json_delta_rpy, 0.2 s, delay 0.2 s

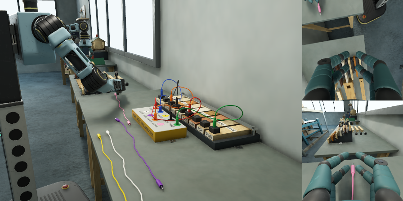R 517 87 60, 34 91 -26, 94 -35 0, 14, tips 19 -15 131, 19 15 131, -19 15 131, -19 -15 131. L 443 365 228, -4 -8 -100, -91 42 0, 14, tips 19 15 131, 19 -15 131, -19 -15 131, -19 15 131. Base. Camera -216 -1377 419, 55 79 -27, 82 -57 -2

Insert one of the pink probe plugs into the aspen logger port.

{"right": {"position": {"x": 0.1, "y": -0.8, "z": -4.5}, "grip": 0.13}}
